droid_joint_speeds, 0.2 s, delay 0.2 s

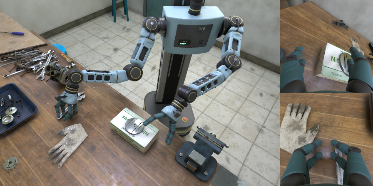R joints 45 18 67 76 -11 -78 49, 465 -703 810, 51 -34 -79, -55 -84 0, 22, tips 19 -19 131, 19 19 131, -19 19 131, -19 -19 131. L joints 72 -13 -81 49 -134 30 -33, 618 -249 878, 58 -65 -50, -48 -76 44, 112, tips 19 66 131, 19 -66 131, -19 -65 131, -19 66 131. Torso joints 601. Camera 1046 -377 1617, -67 7 -74, 6 100 3

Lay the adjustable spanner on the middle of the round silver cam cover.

[-0.31, -0.37, 0.39, 0.77, 0.60, 0.11, -0.43, 0.68, 0.000, -0.005, 0.000, 0.000, 0.005, 0.000, 0.000, 0.006, 0.000, 0.000, -0.010, 0.000, 0.00, -0.01, 0.00, 0.00, 0.00, 0.00, 0.00, 0.00, 0.000, 0.000, 0.000, 0.000, 0.000, 0.000, 0.000, 0.000, 0.000, 0.000, 0.000, 0.000, 0.000]
